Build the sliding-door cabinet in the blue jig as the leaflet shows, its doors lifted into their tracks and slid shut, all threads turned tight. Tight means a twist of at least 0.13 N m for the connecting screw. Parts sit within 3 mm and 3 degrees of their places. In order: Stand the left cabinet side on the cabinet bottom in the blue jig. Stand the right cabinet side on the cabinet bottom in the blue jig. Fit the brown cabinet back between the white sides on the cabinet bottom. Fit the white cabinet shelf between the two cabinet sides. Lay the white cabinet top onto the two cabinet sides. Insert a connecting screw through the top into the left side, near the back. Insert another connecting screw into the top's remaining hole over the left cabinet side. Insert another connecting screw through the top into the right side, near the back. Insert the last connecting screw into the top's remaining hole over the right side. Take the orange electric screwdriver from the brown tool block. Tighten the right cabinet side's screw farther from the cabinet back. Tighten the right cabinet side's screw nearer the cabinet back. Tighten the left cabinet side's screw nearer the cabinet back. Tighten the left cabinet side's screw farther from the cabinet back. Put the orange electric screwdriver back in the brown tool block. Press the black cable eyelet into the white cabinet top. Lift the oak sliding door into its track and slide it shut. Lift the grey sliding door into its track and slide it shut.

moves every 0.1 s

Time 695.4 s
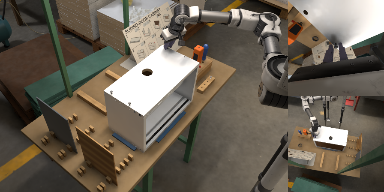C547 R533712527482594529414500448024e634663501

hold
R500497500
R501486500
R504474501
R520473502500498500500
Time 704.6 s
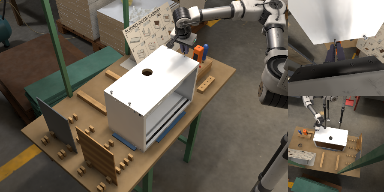C547 R553707511519594529417500555009e632646498

R500506500
R500504500
hold
hold
R500506500
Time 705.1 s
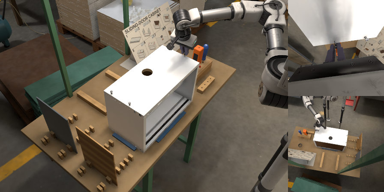C547 R553708511519594529417500556009e633647498

R500511500500500500515
R500510500
hold
hold
hold
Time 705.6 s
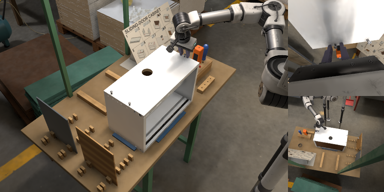C547 R553711511519594529417500556024e632648499

hold
R500497500
R500485500
R501474501500502500504
R505474506499508502500
